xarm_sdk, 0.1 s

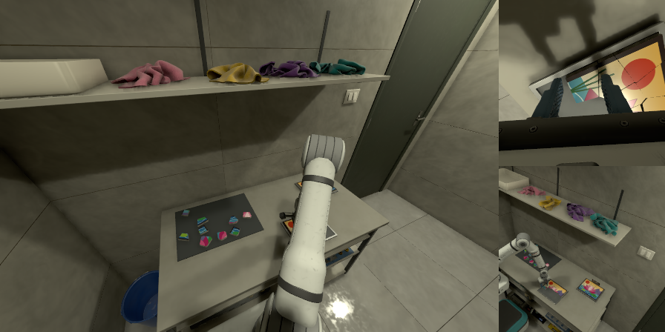R 390 -314 36, 0 0 -100, 93 -38 0, 49. Base. Camera 5 115 824, 76 -32 -56, -39 -92 0
arm.set_servo_cartesian([390.0, -314.1, 36.4, 179.8, 0.2, 67.8])
arm.set_gripper_position(378)
base.move(0.0, 0.0, 0.0)

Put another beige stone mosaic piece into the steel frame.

arm.set_servo_cartesian([399.5, -292.1, 53.2, 179.8, 0.2, 68.8])
base.move(0.1, 0.0, 0.0)
